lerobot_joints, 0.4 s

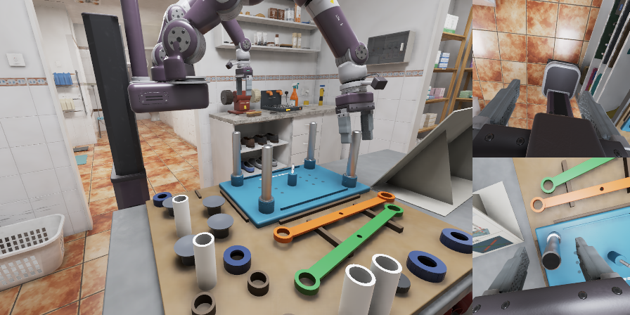R joints 30 48 15 81 -25 32 -96, 465 -474 1033, -1 -25 -97, -100 5 0, 72. L joints -1 23 12 107 0 37 1, 439 180 1137, 0 0 -100, 0 -100 0, 94. Torso joints 878. Base. Camera -108 -884 1192, 40 86 -32, 90 -43 -2
{"right_j1.pos": 29.5, "right_j2.pos": 48.3, "right_j3.pos": 14.6, "right_j4.pos": 80.6, "right_j5.pos": -24.6, "right_j6.pos": 32.0, "right_j7.pos": -96.2, "right_grip.pos": 77, "left_j1.pos": -1.2, "left_j2.pos": 23.5, "left_j3.pos": 12.4, "left_j4.pos": 106.7, "left_j5.pos": 0.0, "left_j6.pos": 37.4, "left_j7.pos": 1.2, "left_grip.pos": 100, "t1.pos": 877.7, "forward.pos": 0.0, "left.pos": 0.0, "turn_left.pos": 0.0}

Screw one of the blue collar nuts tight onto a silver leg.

{"right_j1.pos": 32.4, "right_j2.pos": 49.0, "right_j3.pos": 13.8, "right_j4.pos": 78.2, "right_j5.pos": -28.9, "right_j6.pos": 32.4, "right_j7.pos": -97.8, "right_grip.pos": 77, "left_j1.pos": -1.3, "left_j2.pos": 23.6, "left_j3.pos": 12.4, "left_j4.pos": 106.6, "left_j5.pos": 0.0, "left_j6.pos": 37.5, "left_j7.pos": 1.3, "left_grip.pos": 100, "t1.pos": 877.7, "forward.pos": 0.0, "left.pos": 0.0, "turn_left.pos": 0.0}
